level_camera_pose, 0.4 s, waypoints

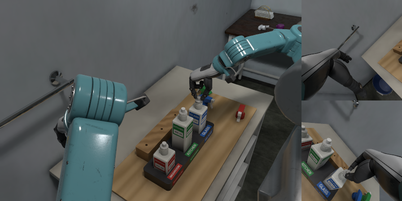R 152 560 733, 0 100 1, -90 -1 44, 3, tips 15 34 125, 16 58 126, 7 45 64. L -151 406 348, 0 100 0, 76 0 -65, 96, tips 15 12 123, 21 -106 124, 4 -106 125. Base. Camera 764, -2 62 79, 100 4 0
R538640433500600501410499544003t500500500i500500500m500500500 L462602337500600500576500435096t500500500i500500500m500500500 B500500500

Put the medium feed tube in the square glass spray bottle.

R538641433499600500410500544007t500497500i499503500 L462601337500600500576500435096 B499500500
